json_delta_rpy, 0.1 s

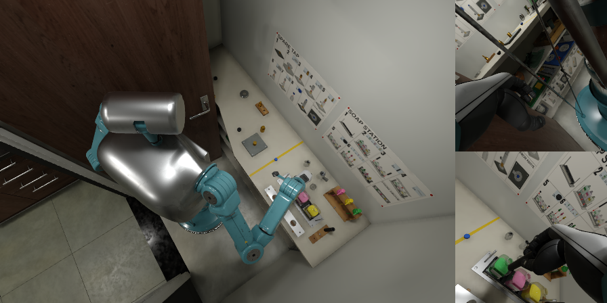R 317 -465 1076, 3 -1 -100, 94 -34 4, 8, tips 16 35 124, 23 58 125, 6 58 125. L 144 173 795, 3 -3 -100, -76 65 -4, 45, tips 15 -17 124, 24 -76 125, 7 -77 125. Base. Camera -69 -372 2169, 26 22 -94, 60 -80 -2

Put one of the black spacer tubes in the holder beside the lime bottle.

{"right": {"position": {"x": 8.9, "y": 12.7, "z": 0.1}, "rotation": {"roll": 0.0, "pitch": -0.2, "yaw": 2.7}, "grip": 0.00}, "left": {"grip": 0.47}}
